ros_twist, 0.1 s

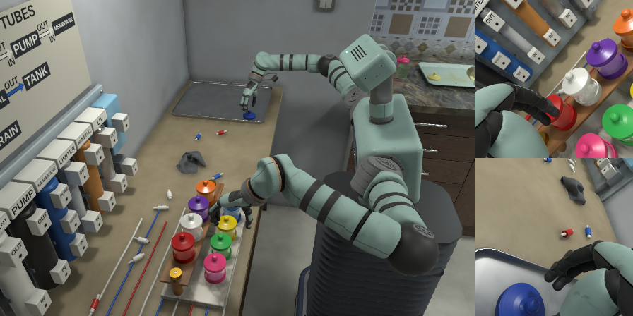R 533 -458 912, 0 0 -100, 51 86 0, 40, tips 13 13 104, 20 65 105, 6 66 105. L 438 399 1063, 0 0 -100, -100 4 0, 64, tips 13 -1 105, 20 -77 105, 5 -78 105. Base. Camera 307 1036 1727, 15 -79 -59, -98 -19 0

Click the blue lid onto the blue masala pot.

right_twist: {linear: {x: -0.002, y: 0.005, z: 0.003}, angular: {x: 0.00, y: 0.00, z: 0.00}}
right_gripper: {position: 0.039}
right_thumb: {thumb_x: 0.000, thumb_y: 0.000, thumb_z: 0.000}
right_index: {index_x: 0.000, index_y: 0.000, index_z: 0.000}
right_middle: {middle_x: 0.000, middle_y: 0.000, middle_z: 0.000}
left_twist: {linear: {x: 0.000, y: 0.000, z: 0.000}, angular: {x: 0.00, y: 0.00, z: 0.00}}
left_gripper: {position: 0.064}
left_thumb: {thumb_x: 0.000, thumb_y: 0.000, thumb_z: 0.000}
left_index: {index_x: 0.000, index_y: 0.000, index_z: 0.000}
left_middle: {middle_x: 0.000, middle_y: 0.000, middle_z: 0.000}
cmd_vel: {linear: {x: 0.000, y: 0.000}, angular: {z: 0.00}}
